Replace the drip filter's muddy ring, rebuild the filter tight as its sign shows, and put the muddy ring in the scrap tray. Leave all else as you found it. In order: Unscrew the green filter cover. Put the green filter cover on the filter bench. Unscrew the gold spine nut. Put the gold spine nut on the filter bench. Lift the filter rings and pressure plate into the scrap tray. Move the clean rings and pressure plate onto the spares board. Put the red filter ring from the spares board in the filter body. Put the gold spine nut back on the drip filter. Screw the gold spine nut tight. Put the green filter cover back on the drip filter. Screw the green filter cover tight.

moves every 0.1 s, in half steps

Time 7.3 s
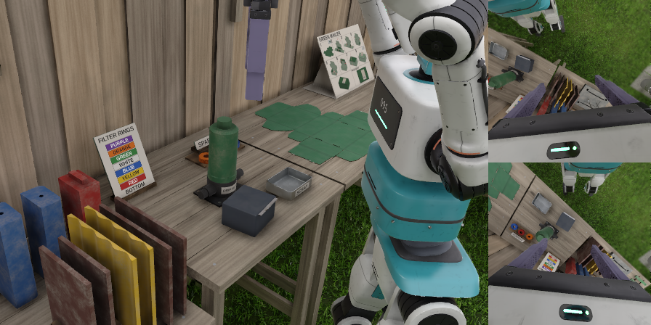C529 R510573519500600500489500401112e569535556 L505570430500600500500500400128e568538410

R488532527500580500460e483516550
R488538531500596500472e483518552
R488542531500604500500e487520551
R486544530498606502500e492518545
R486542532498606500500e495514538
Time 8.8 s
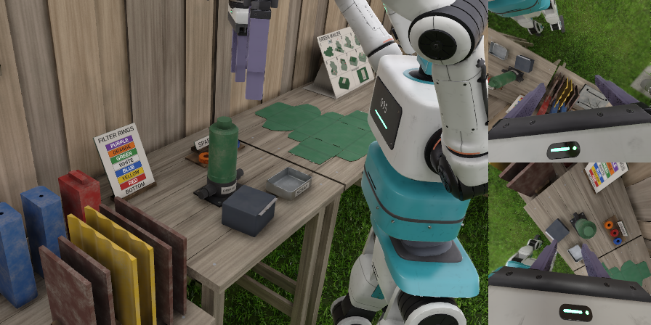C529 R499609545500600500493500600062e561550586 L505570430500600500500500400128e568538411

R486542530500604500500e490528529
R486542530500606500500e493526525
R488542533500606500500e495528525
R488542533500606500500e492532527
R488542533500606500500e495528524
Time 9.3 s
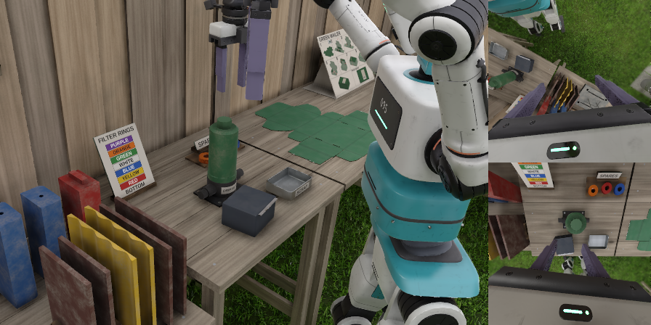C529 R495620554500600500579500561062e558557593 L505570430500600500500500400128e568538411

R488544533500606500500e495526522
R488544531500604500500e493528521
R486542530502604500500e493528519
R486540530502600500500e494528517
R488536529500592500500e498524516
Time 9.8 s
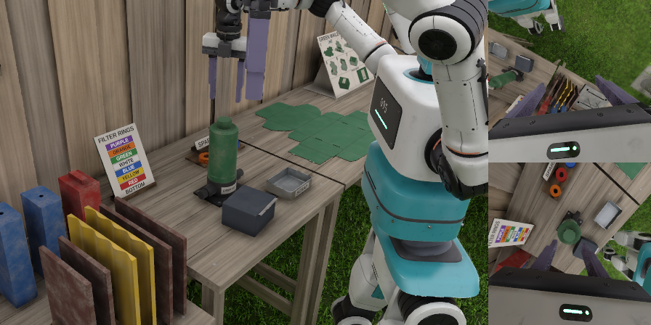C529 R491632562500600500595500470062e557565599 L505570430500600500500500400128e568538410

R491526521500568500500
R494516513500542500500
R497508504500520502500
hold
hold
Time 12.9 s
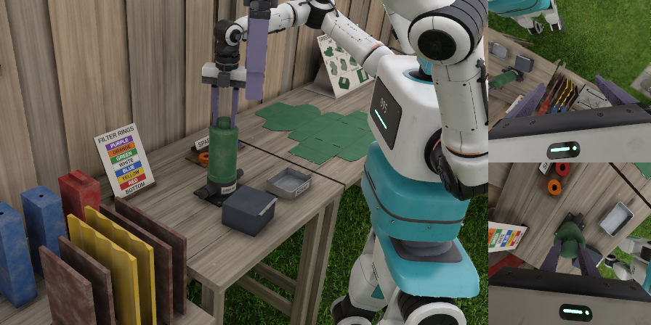C529 R492652564500600500600500493041e555575603 L505570430500600500500500400128e568538411

R500498500500382500500
R500498500500382500500
R500498500500382500500
R500498500500380500500
R500498500500382500500e498508502
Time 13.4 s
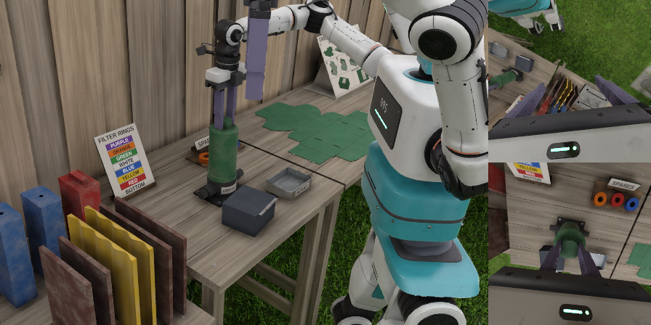C529 R492652564500600500550500587041e554578605 L505570430500600500500500400128e568538410

R500498500500382500500
R500498498500382500500
R500498498500382500500
R500498498500380500500e498508502
R500498498502380500500
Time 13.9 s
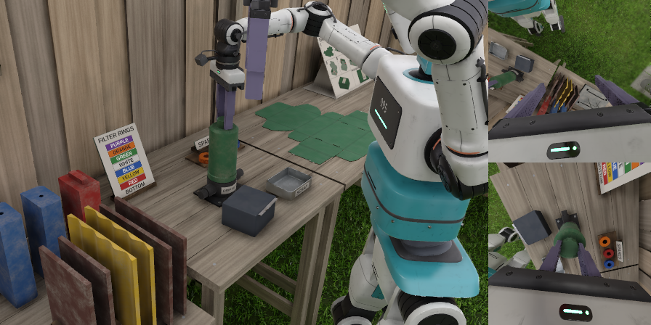C529 R492652564500600500444500583041e554581606 L505570430500600500500500400128e568538411

R500498498502382500500
R500498498502382500500e498506500
R500498498502382500500
R500498498502382500500
R500498498500380500500e498502500
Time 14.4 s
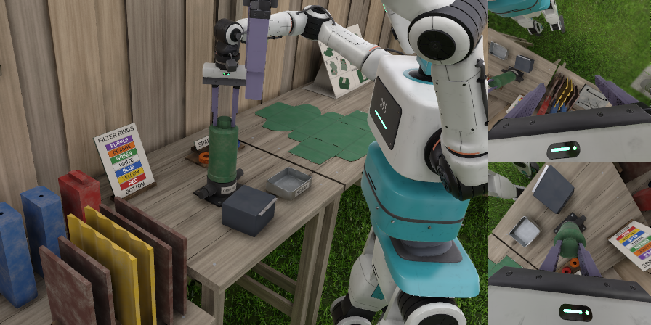C529 R492652564500600500401500488041e554584606 L505570430500600500500500400128e568538411

R500498498500380500500
R500498498500382500500
R500498498500382500500
R500498498500382500500
R500498498500384500500e502504502
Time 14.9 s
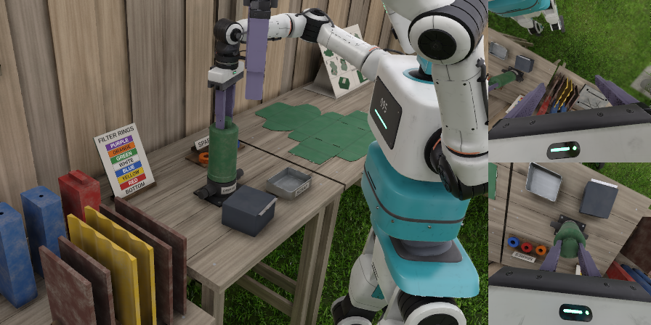C529 R492652564500600500467500406041e553586607 L505570430500600500500500400128e568538410

R500498498500404500500
R500500498500428500500
R500500498500460500500
hold
R500500498500498500500
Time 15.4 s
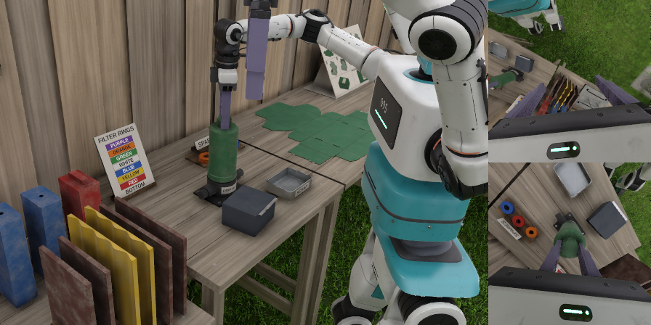C529 R492652564500600500511500401041e553587607 L505570430500600500500500400128e568538410

hold
R500500498500502500511
hold
R500500498500508500500
R500500498500528500500
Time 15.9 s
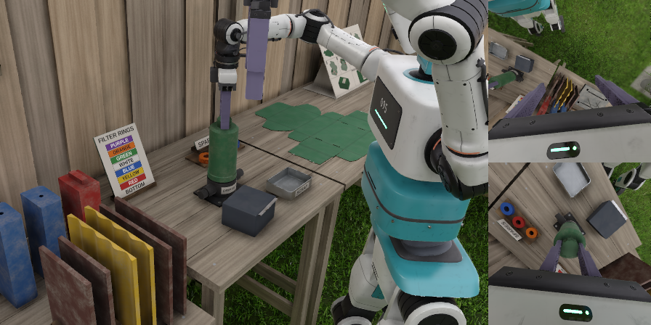C529 R492652564500600500507500400048e553587607 L505570430500600500500500400128e568538410

R500500498500554500500
R502500500500584500500e504490501
R502500502500608500500
R500500502500616500500
R498500500500618500500
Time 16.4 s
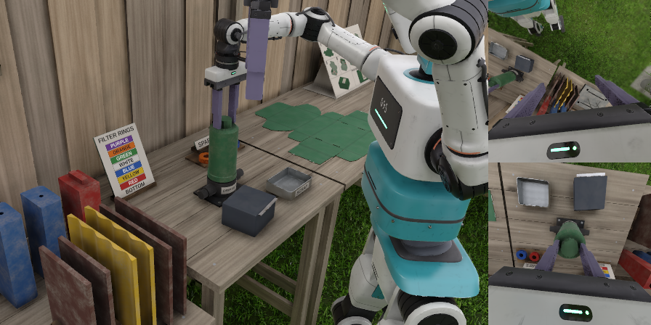C529 R492651564500600500427500432052e553585606 L505570430500600500500500400128e568538410

R500500500500620500500e502488498
R500500500500620500500
R500500500500618500500
R500500500500618502500e504488499
R500500500500618502500
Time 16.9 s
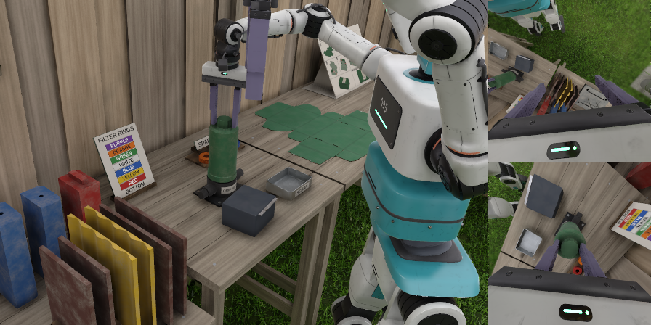C529 R492652564500600500407500536052e554583606 L505570430500600500500500400128e568538410

R500500500500618500500
R500500500500618500500
R500500500500618500500e501488496
R500500500500618500500
R500500500500620500500
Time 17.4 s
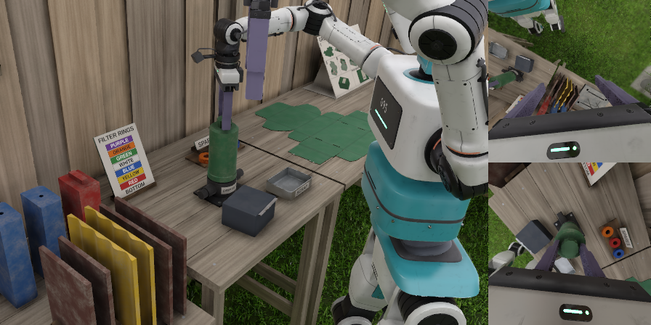C529 R492651564500600500490500600052e554580605 L505570430500600500500500400128e568538410

R502500500500620500500e503488496
R500500500500618502500
R500498500500618502500
R500500500500618500500e503484494
R500500500500618500500
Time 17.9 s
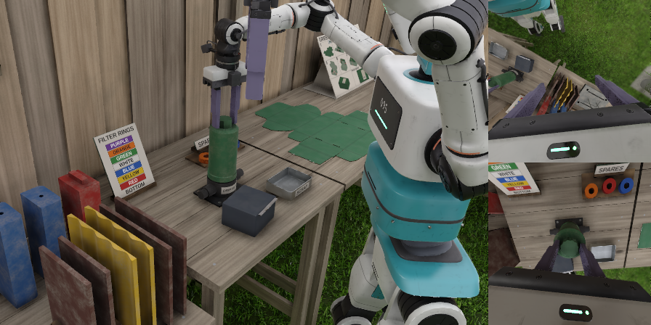C529 R492652564500600500585500553052e555577604 L505570430500600500500500400128e568538411

R500500500500618500500
R500500500500618500500
R500500500500616500460e501484492
R500500500500598500460
R500500500500568500460
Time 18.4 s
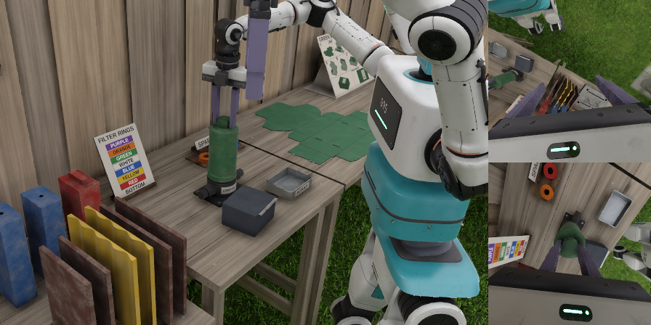C529 R492651564500600500590500457041e555573603 L505570430500600500500500400128e568538411

R502500500500512500460
R502500500500458500500
R502500500500416500500
R502500500500392498500e497510504
R500500500500382498500
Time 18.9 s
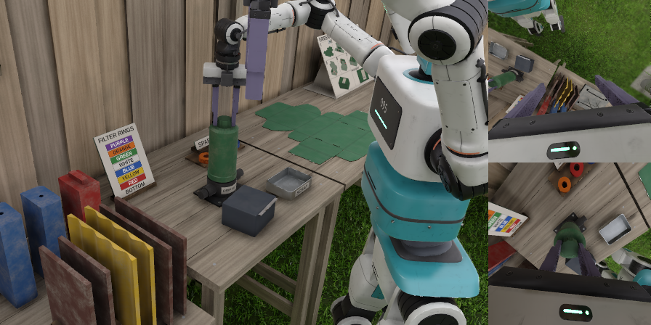C529 R492651564500600500599500516041e555575603 L505570430500600500500500400128e568538411

R500500500500382498500
R500500500500382498500
R500500500500382500500e498508502
R500500500502382500500
R500500500502382500500
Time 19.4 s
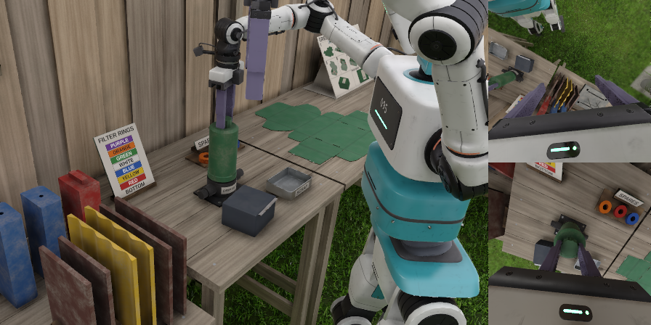C529 R492651564500600500530500595041e555578605 L505570430500600500500500400128e568538411

R500500500502380500500
R500500500502380500500
R500500498502382500500e496506499
R500500498502382500500
R500500498502380500500
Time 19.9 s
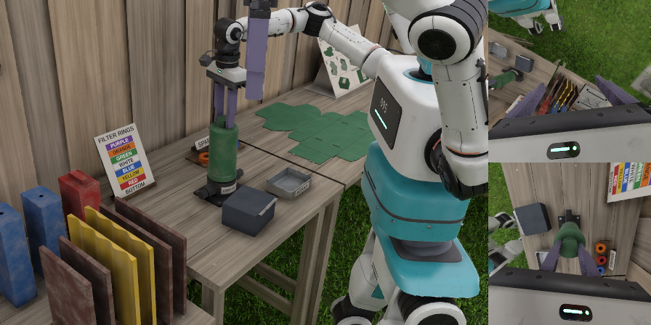C529 R492651564500600500428501569041e554582606 L505570430500600500500500400128e568538411

R500500498502380500500
R500500498502382500500e498504500
R500500498500382500500
R500500498500382502500
R500500498500382502500e500506502
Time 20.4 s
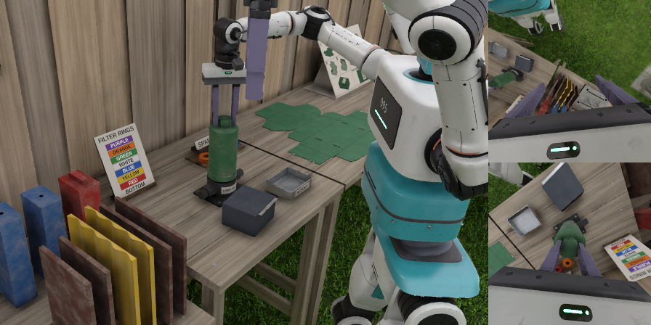C529 R492651564501600500406501466041e553584606 L505570430500600500500500400128e568538410

R500500498500380502500
R500500498500380502500
R500500498500382500500
R502500498500386500500e500504502
R502500498500404500500
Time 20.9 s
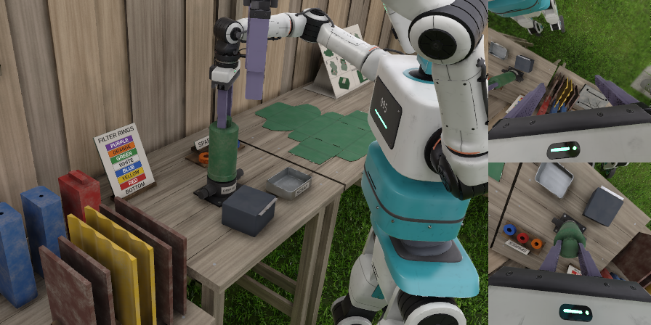C529 R491651564500600500486500401041e553586606 L505570430500600500500500400128e568538410

R502500498500428500500
R502500498500460500500
R502500498500486500500
hold
hold
R502500498500502500510
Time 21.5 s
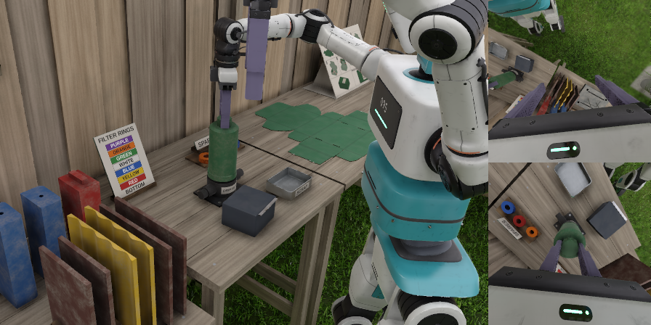C529 R491651564500600500511500401041e553587607 L505570430500600500500500400128e568538410

R502500498500508500500
R502500498500528500500
R502500498500554500500
R502500498500584500500e502490498
R500500500500608502500
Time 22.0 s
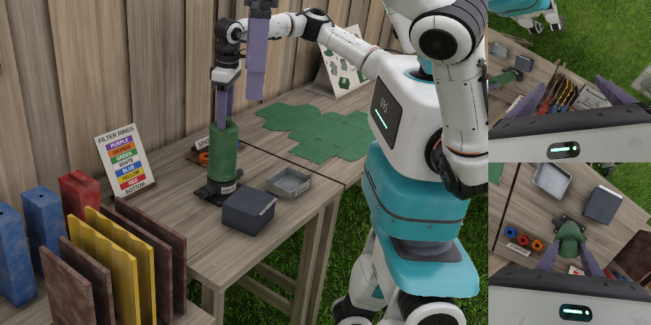C529 R492651564500600501463501407051e553586606 L505570430500600500500500400128e568538410

R500500500500618500500
R498500502498618500500e502490498
R498500500500618500500
R500500500500620500500
R502500500500620500500
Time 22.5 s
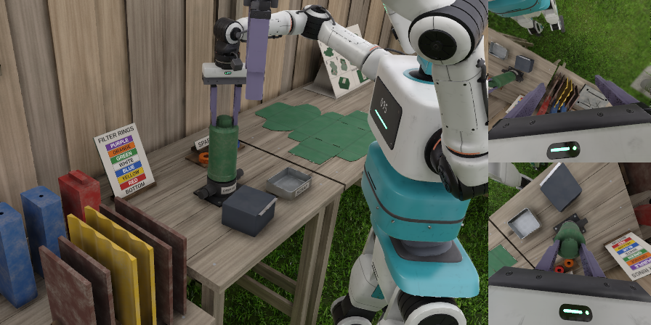C529 R492651564501600500400501492051e553584606 L505570430500600500500500400128e568538411

R500500500500618502500e506488501
R500500500500618502500
R500500500500618500500
R500500500500618500500
R500500500500618500500e503486496
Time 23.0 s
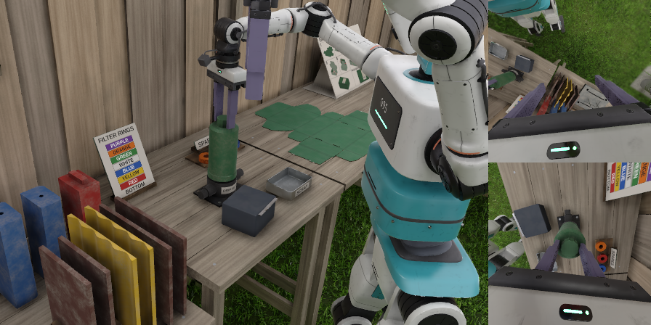C529 R492651564500600500448500586051e554582606 L505570430500600500500500400128e568538410

R500500500500618500500
R500498500500618500500
R500500500500620500500
R500500500500620502500e503484496
R500500500500618502500
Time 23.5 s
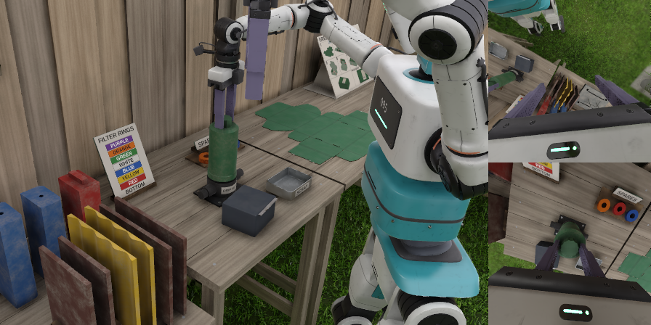C529 R492651564500600500554500584051e554578605 L505570430500600500500500400128e568538410

R500500500500618500500
R500500500500618500500
R500500500500618500500e503484492
R500500500500618500500
R500498500500616500460
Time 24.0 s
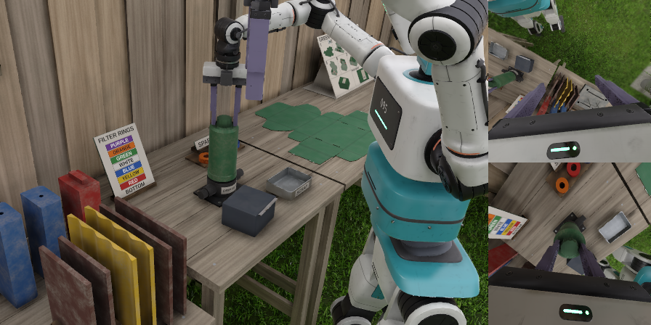C529 R492651564500600500599500489051e555575603 L505570430500600500500500400128e568538411

R500500500500596500460
R500502500500568500460
R500500500500512500500
R500500500500458500500e500498500
R500500500500416500490
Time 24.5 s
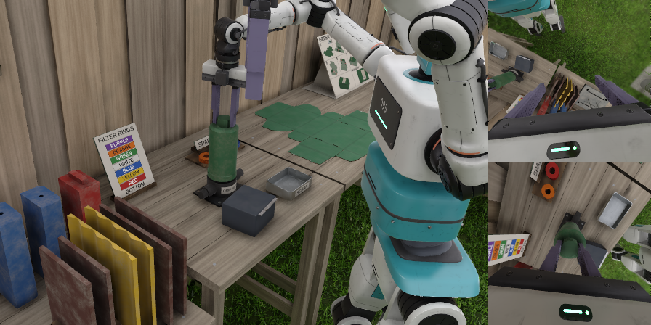C529 R492651564500600500596500474041e555573603 L505570430500600500500500400128e568538411

R500500500500392500490
R500498500500384500490
R500498500500382498500
R500498500500382498500e499510504
R500498500500382498500
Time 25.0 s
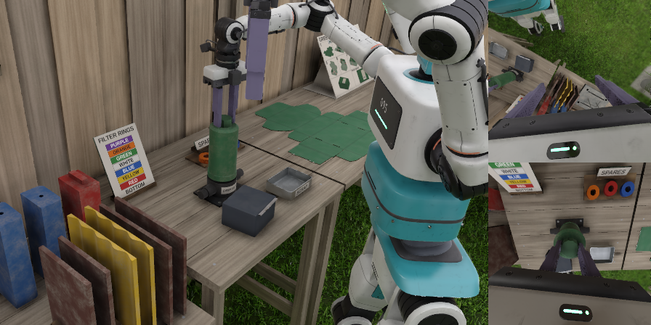C529 R492651564500600500568500573041e555577604 L505570430500600500500500400128e568538410

R500500500500382498500
R500498500500382500500
R500498498502382500500e496506499
R500500498502380500500
R500500498502380500500
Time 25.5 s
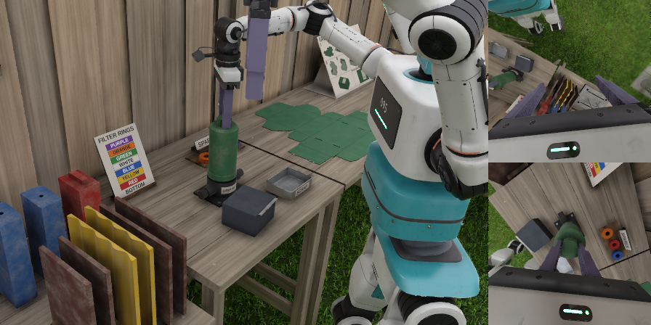C529 R492651564500600500464501593041e554580606 L505570430500600500500500400128e568538410

R500500498502382500500
R500500498502382500500e498504500
R500500498502380500500
R500500498502380500500
R500500498502382500500
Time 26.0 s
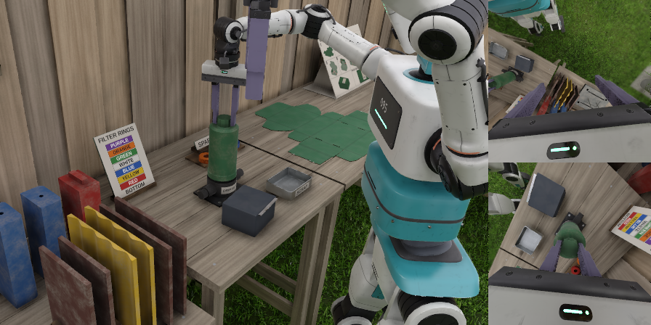C529 R492651564501600500400501509041e553583606 L505570430500600500500500400128e568538410

R500500498500382502500e500504502
R500500498500382502500
R500500498500382500500
R500500498500380500500
R500500498500380500500e502506502
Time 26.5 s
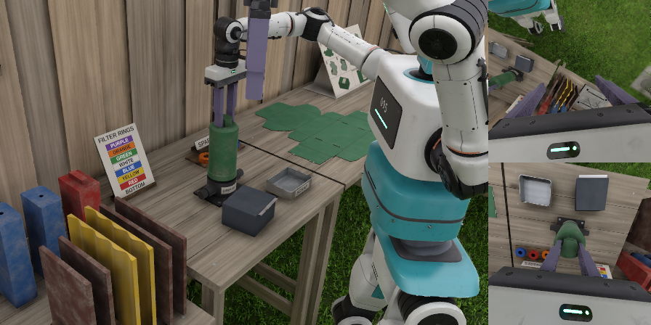C529 R492650564500600500447501415041e553585606 L505570430500600500500500400128e568538410

R500500498500386500500
R500500498500404500500
R500500498500428500500
R500500498500460500500
R500500498500486500500
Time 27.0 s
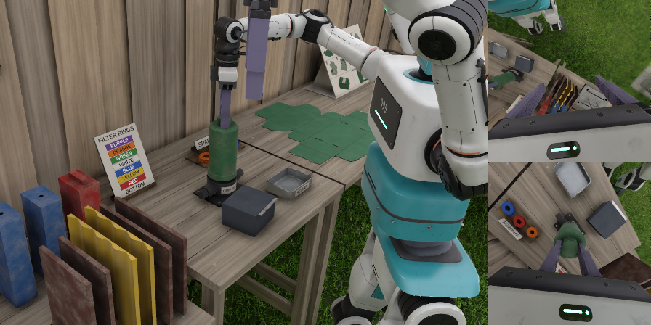C529 R492650564500600500511500401041e553587607 L505570430500600500500500400128e568538411

hold
hold
R500500498500502500511
R500500498500508500500
R500500498500530500500
R500500498500554500500e504490501
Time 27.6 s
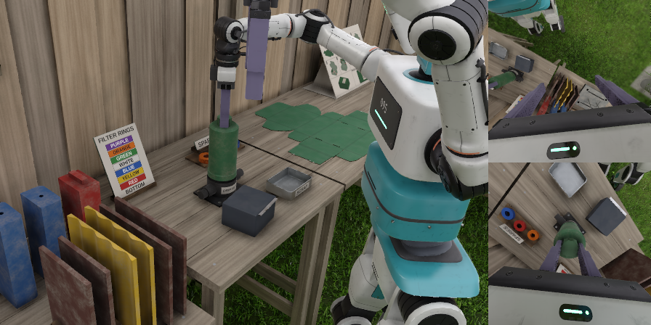C529 R492650564500600500497500400050e553587607 L505570430500600500500500400128e568538411

R500500498500584500500
R500500500500608500500
R500500502500618500500
R500500502500618500500e502490498
R500500500500618502500
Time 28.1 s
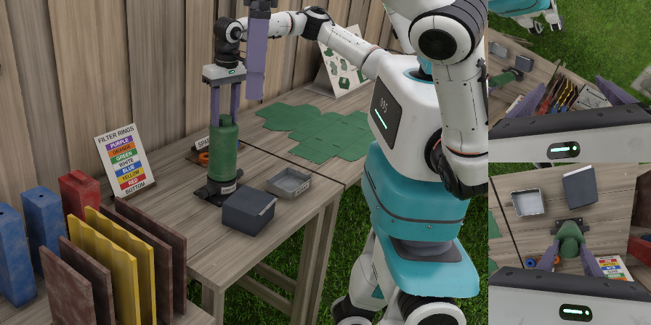C529 R492650564500600501413501450052e553585606 L505570430500600500500500400128e568538410

R500500500500618502500
R500500500498618500500e502490498
R500500500498620500500
R500498500500620500500
R500500500500618500500
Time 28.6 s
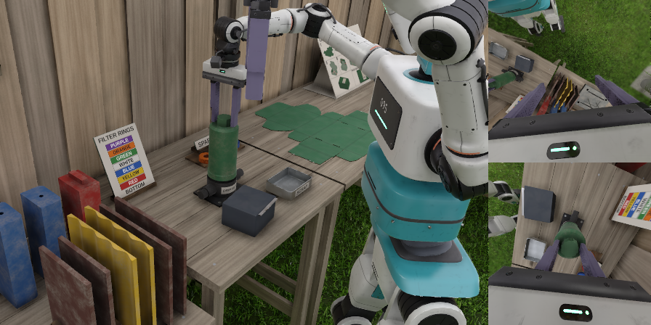C529 R492650564500600500417500556052e554582606 L505570430500600500500500400128e568538411

R500500500500618500500e503486496
R500500500500618500500
R500500500500618500500
R500500500500618500500
R500500500500618500500e503484496
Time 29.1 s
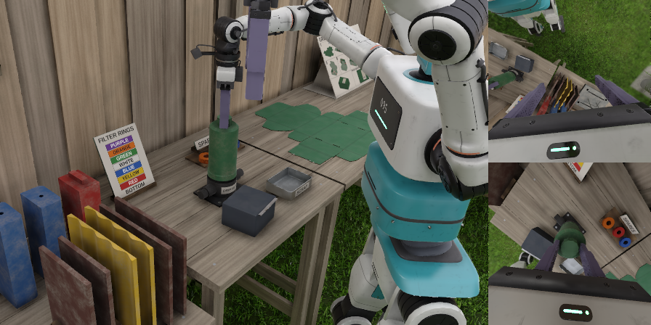C529 R492650564500600500512500599052e554580605 L505570430500600500500500400128e568538411

R500500500500618500500
R500500500500618500500
R500500500500620500500
R500500500502620500500e503484494
R502500500502618500500
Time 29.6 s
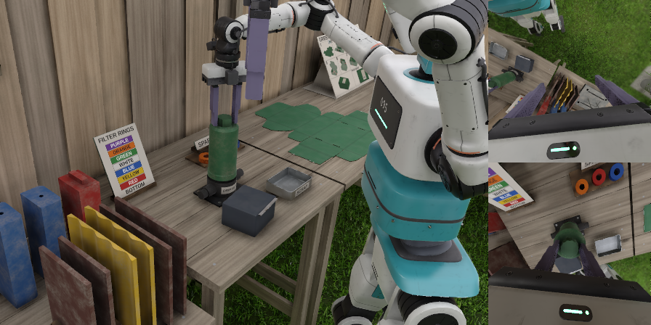C529 R492650564500600500595500533052e555576604 L505570430500600500500500400128e568538410

R500500500500618500500
R500500500500614500460e503484492
R500500500500596500460
R500498500500568500460
R500500500500512500500
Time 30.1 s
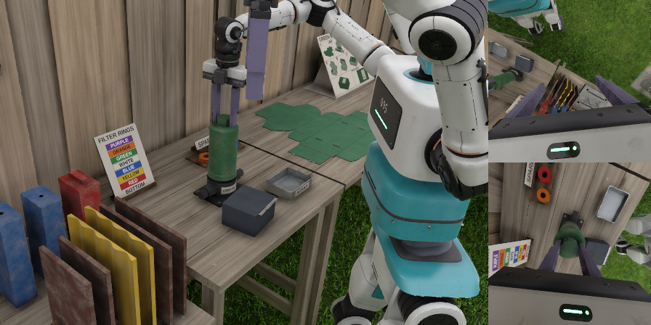C529 R492650564500600500588500453041e555573602 L505570430500600500500500400128e568538410

R500500500500458500460
R502500500500416500490
R500498500500392500490
R500496500500384500490e499508504
R500494500500382500500
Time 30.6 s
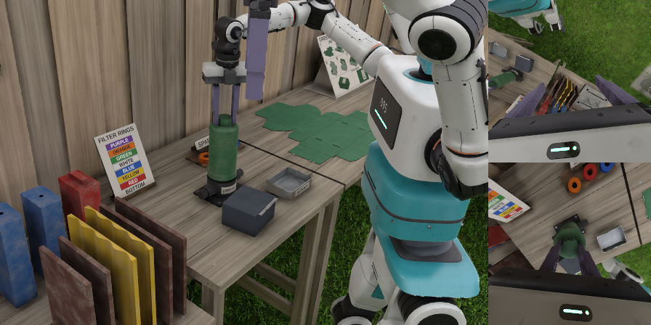C529 R492650564500600500593500537041e555575604 L505570430500600500500500400128e568538410

R500492500500382500500
R500490500500382500500
R500490500500382500500
R500488498500382500500e498504500
R500488498502380500500e498498498
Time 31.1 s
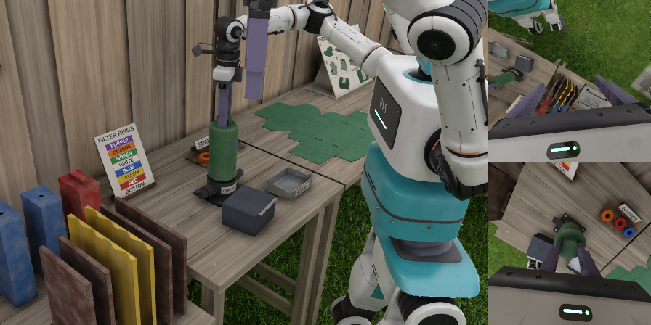C529 R492650564500600500519500598041e555579605 L505570430500600500500500400128e568538411

R500488498502380500500
R500488498502382500500
R500488498502382500500
R500488498502382500500
R500488498502382500500e498504500
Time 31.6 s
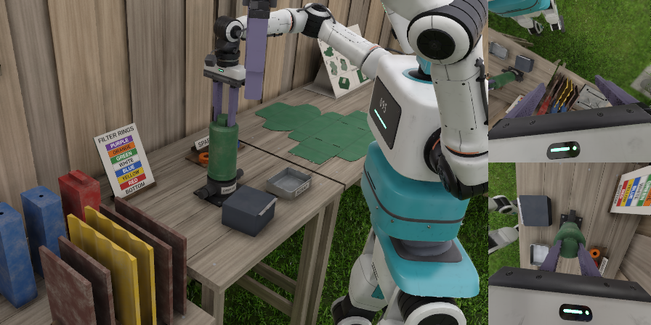C529 R492650564501600500414501552041e554582606 L505570430500600500500500400128e568538411

R500488498500382500500
R500490498500380500500e500500500
R504502501502380500500
R502502502500382500500
R502502502500384498500
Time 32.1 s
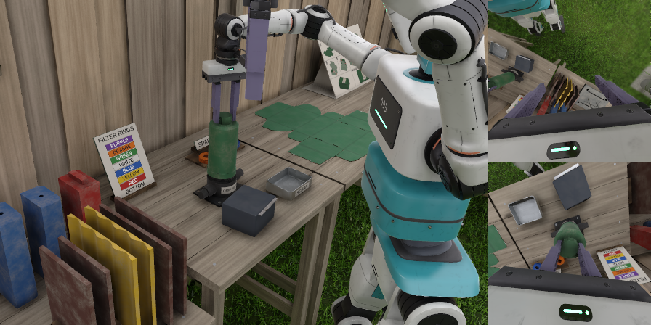C529 R491648564500600500416500446041e554584606 L505570430500600500500500400128e568538410

R502500500500382498500e498506500
R500500500500382500500
R500500500500386500500
R500500500502404500500
R500498500502428500500
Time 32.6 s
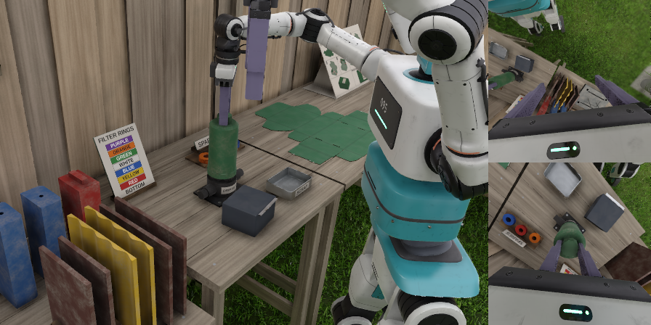C529 R492649564500600500499500400041e553586607 L505570430500600500500500400128e568538410

R502498500500460500500
hold
R500500500500498500500
hold
R500496500
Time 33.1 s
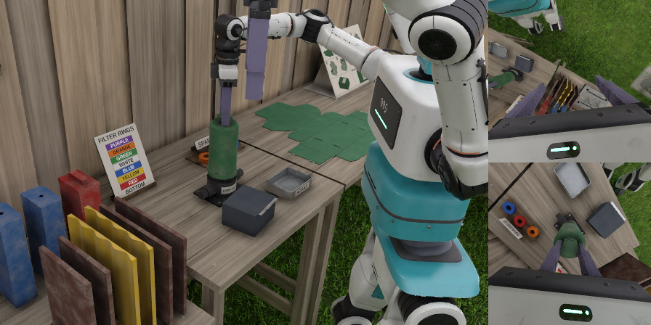C529 R492649564500600500511500401041e553587607 L505570430500600500500500400128e568538410

R500484500500502500500e502488498
R500468500500508500500e503482496
R500448498500528500500e501476492
R500430498500550500500e501470490
R500412500500568500500e500460484
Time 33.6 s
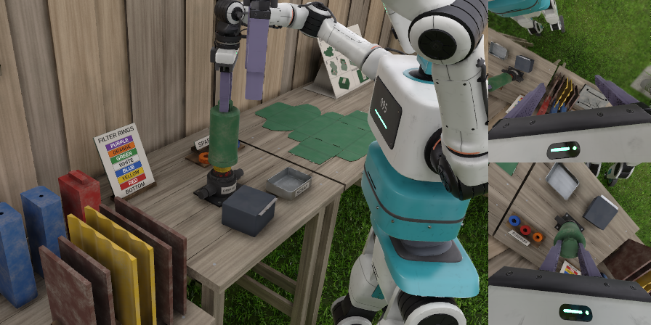C529 R492636564501600500484500401041e553582605 L505570430500600500500500400128e568538410

R500398500500578500500e503454480
R500394500500582502500e501452476
R499396496500584502500e498450469
R492414483500586500500e493448459
R482436465500586500500e489446446
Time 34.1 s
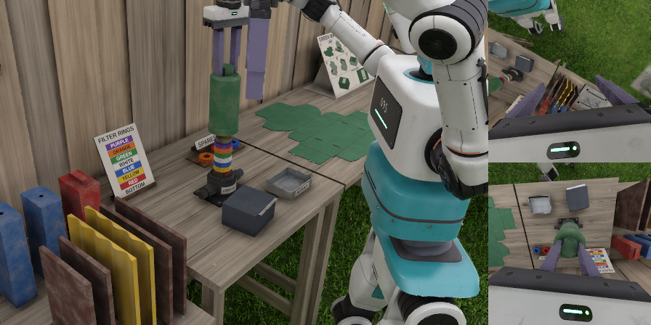C529 R491610561501600500419500442041e553568597 L505570430500600500500500400128e568538410

R470472441502586500500e478460437
R460500420502586502500e465478431
R456518409500586502500e458490426
R454522409500586502500e460496420
R456530411500590502500e463502418
